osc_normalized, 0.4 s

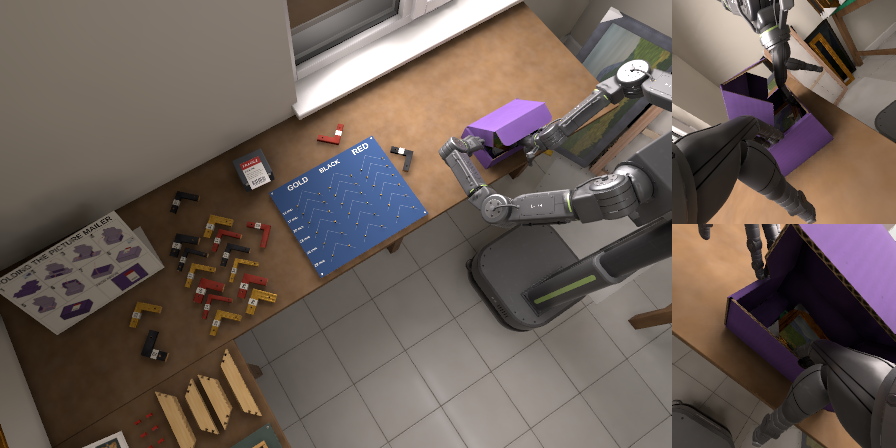R 387 25 819, -30 1 -96, 95 -3 -30, 81, tips 12 -10 103, 18 89 104, 3 89 105, -11 90 102, -24 88 86. L 488 191 839, 2 -19 -98, -2 98 -19, 81, tips 13 11 103, 17 -88 105, 3 -90 105, -10 -90 102, -23 -87 86. Base. Camera 60 1050 2444, 27 -17 -95, -53 -85 -1

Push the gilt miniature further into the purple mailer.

[0.012, -0.006, -0.065, 0.003, -0.030, -0.013, -1.00, 0.000, 0.000, 0.000, 0.000, 0.000, 0.000, 0.000, 0.000, 0.000, 0.000, 0.000, 0.000, 0.006, -0.006, 0.006, 0.000, 0.000, 0.000, 0.000, 0.000, 0.000, -1.00, 0.000, 0.000, 0.000, 0.000, 0.000, 0.000, 0.000, 0.000, 0.000, 0.000, 0.000, 0.000, 0.000, 0.000, 0.000, 0.000, 0.000, 0.000]
